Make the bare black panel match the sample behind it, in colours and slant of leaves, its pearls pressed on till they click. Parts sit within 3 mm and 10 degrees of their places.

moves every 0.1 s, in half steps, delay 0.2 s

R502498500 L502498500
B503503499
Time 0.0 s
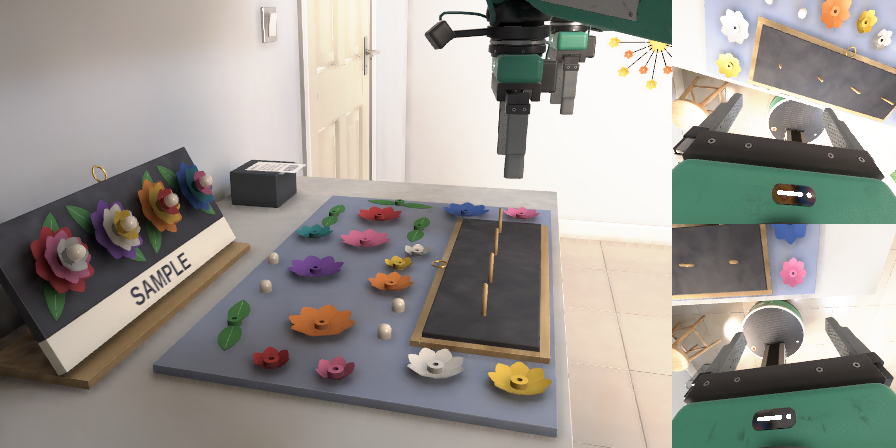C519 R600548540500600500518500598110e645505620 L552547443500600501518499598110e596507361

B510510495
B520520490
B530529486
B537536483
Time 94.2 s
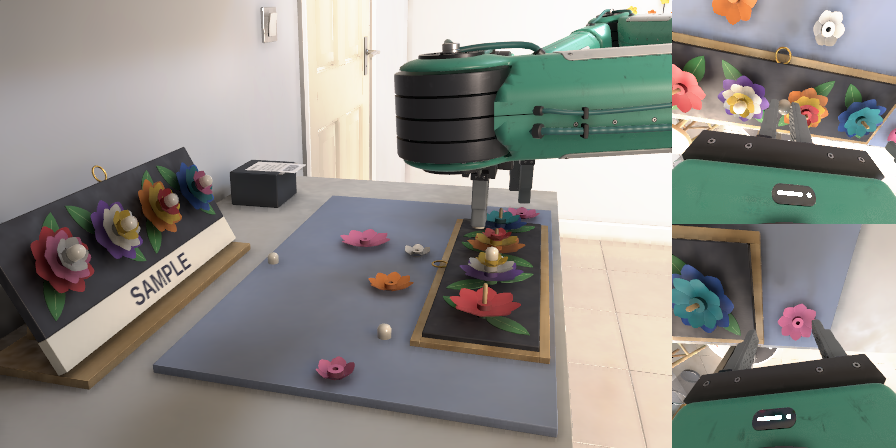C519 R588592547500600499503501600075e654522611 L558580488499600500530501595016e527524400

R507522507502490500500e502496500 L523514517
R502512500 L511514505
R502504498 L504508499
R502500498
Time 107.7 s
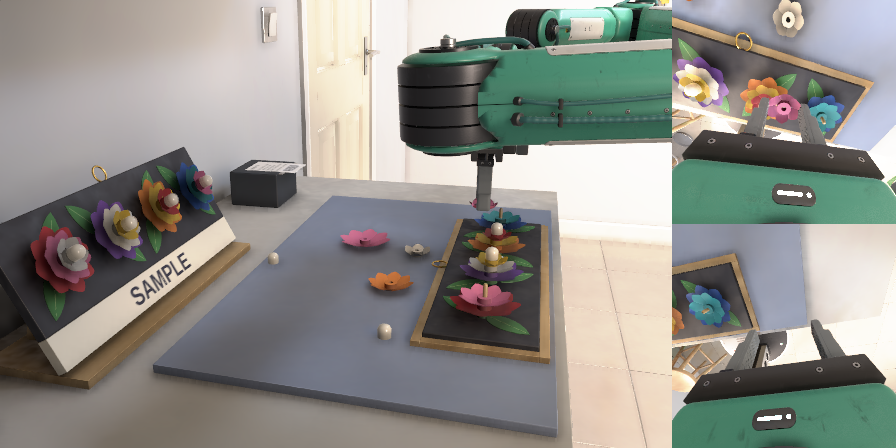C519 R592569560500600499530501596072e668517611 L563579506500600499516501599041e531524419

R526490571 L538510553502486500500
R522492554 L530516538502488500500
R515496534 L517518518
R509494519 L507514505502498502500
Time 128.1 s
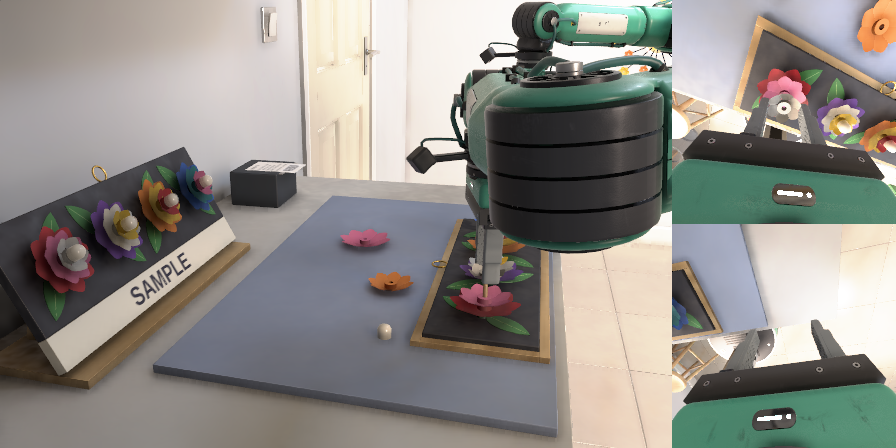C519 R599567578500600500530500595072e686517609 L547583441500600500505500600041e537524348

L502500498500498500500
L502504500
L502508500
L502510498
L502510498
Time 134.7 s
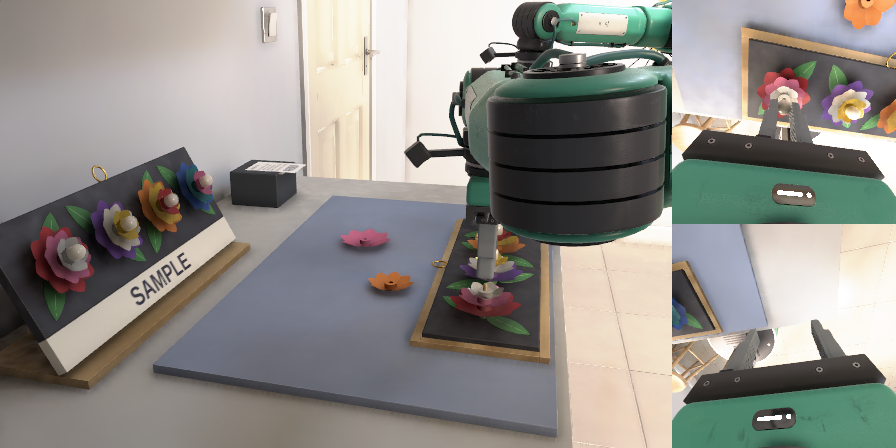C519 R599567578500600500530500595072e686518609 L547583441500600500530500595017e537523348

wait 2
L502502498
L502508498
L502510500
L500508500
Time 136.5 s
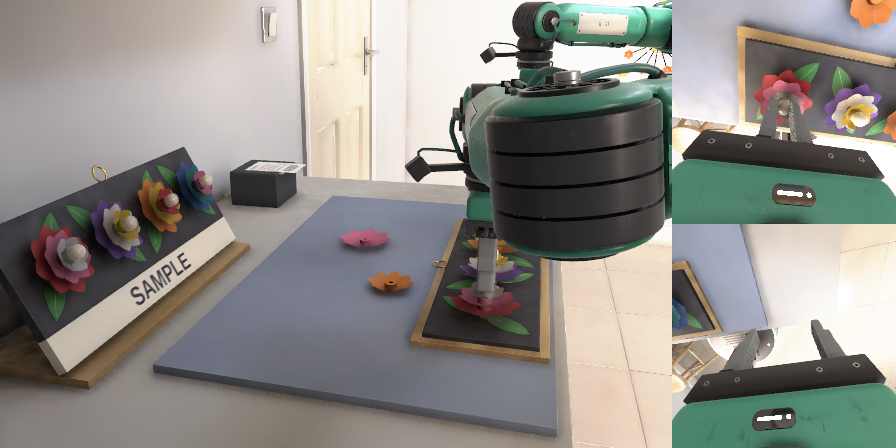C519 R599567578500600500530500595072e686517609 L547587441500600500530500595017e537525348

hold
L502502498
L502498498
L502496498
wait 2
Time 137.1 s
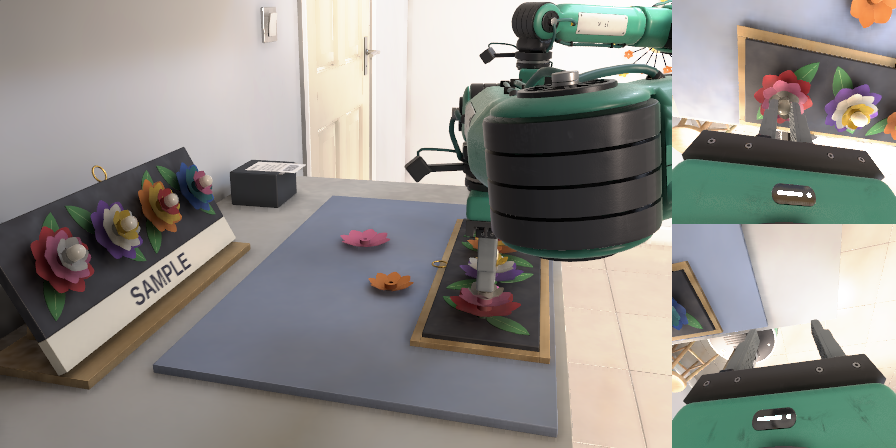C519 R599567578500600500530500595072e686518609 L547587441500600500530500595017e537525348

L502498498
L502498498500500500510
hold
hold
hold
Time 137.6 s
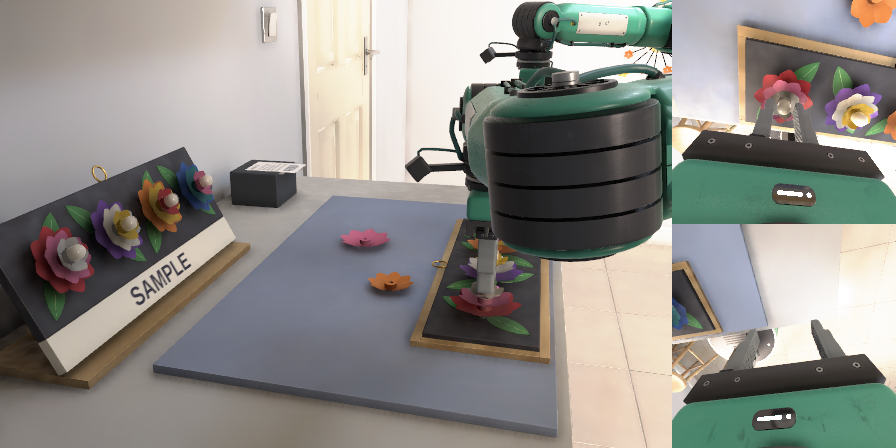C519 R599567578500600500530500595072e686517609 L547587441500600500530500595027e537525348

L500496500
L500484500
L501468494500500500533
L499452466
L495442434e535466433
L494446410e552466412
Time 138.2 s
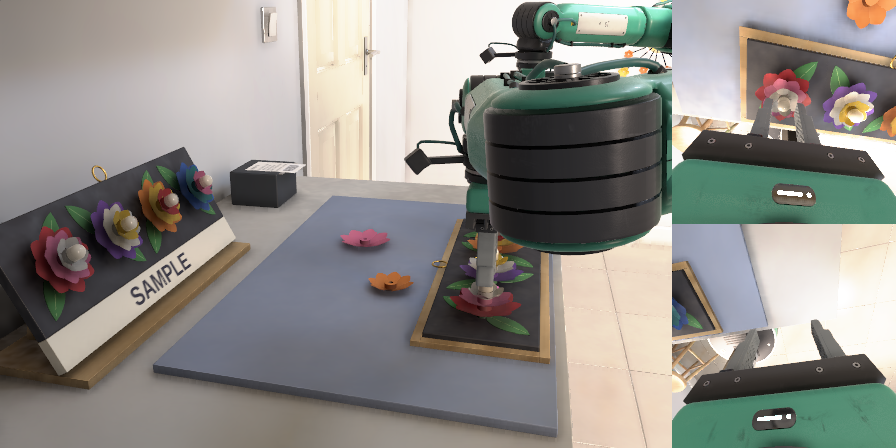C519 R599567578500600500530500595072e686518609 L547582440500600500530500595052e538522345

L492456400
L490464402
L492470412
L494476426
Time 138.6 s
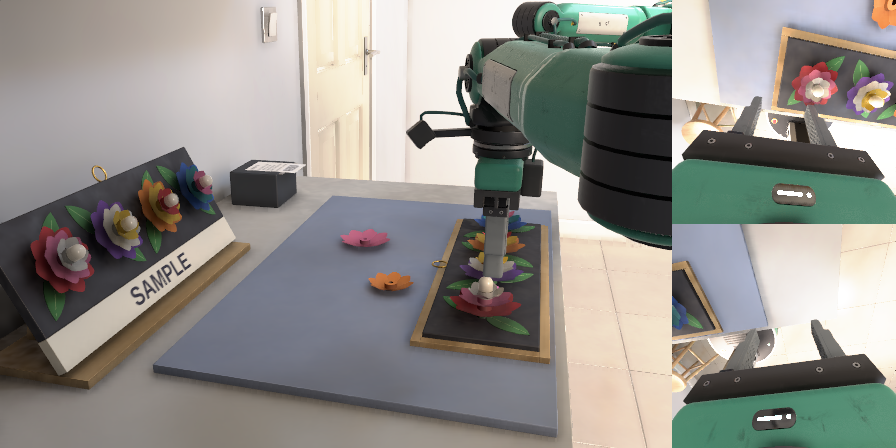C519 R599567578500600500530500595072e686517609 L545571421500600500530500595060e552517325

L496480442
L498486460
L499492476
L501496490
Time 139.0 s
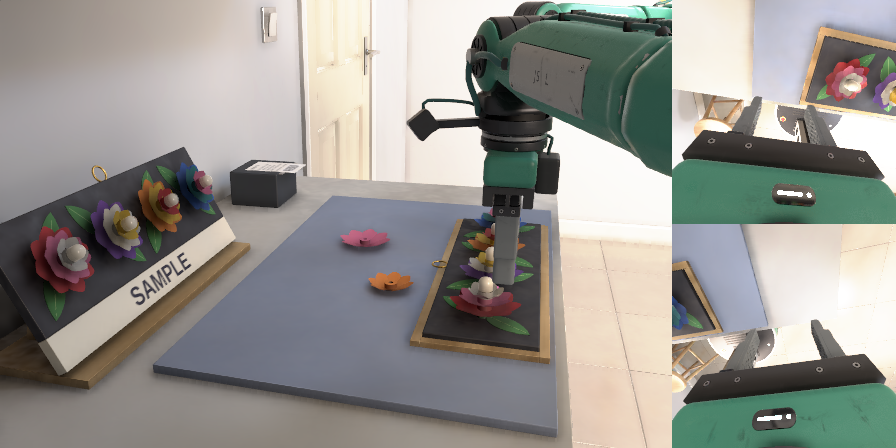C519 R599567578500600500530500595072e686517609 L543567406500600500530500595060e563516314

hold
hold
hold
hold
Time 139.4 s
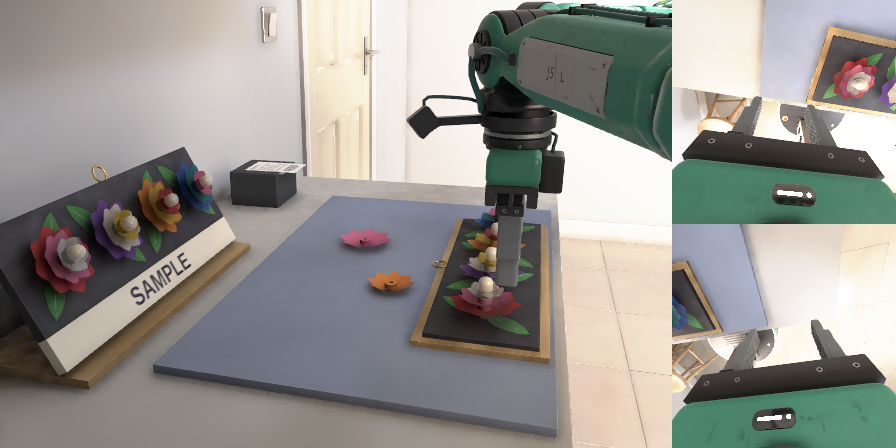C519 R599567578500600500530500595072e686517609 L543566404500600500530500595060e564516314

hold
L502500500
hold
hold
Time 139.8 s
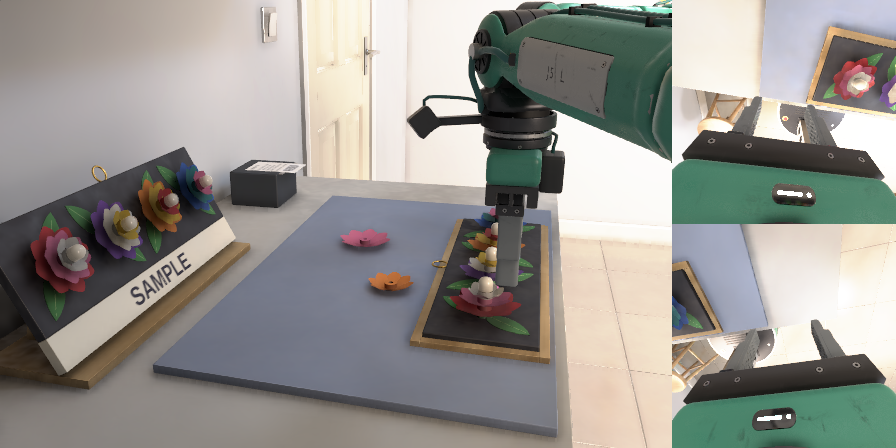C519 R599567578500600500530500595072e686517609 L543566404500600500530500595060e564516314

hold
hold
hold
hold
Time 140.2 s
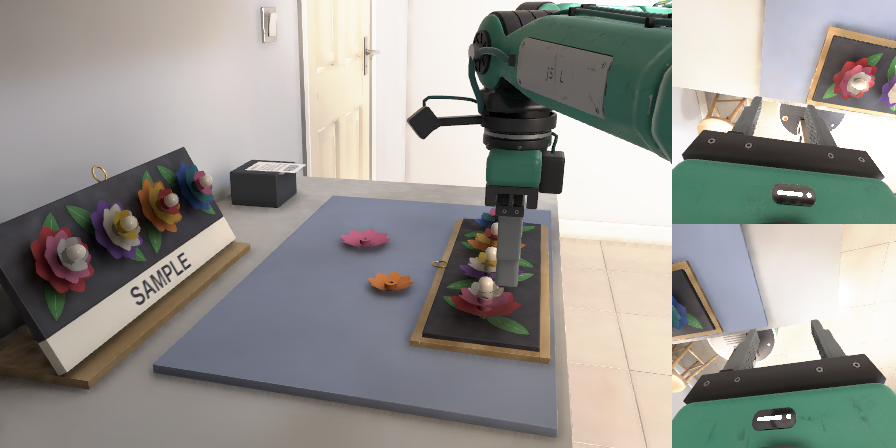C519 R599567578500600500530500595072e686517609 L543566404500600500530500595060e564516314

done
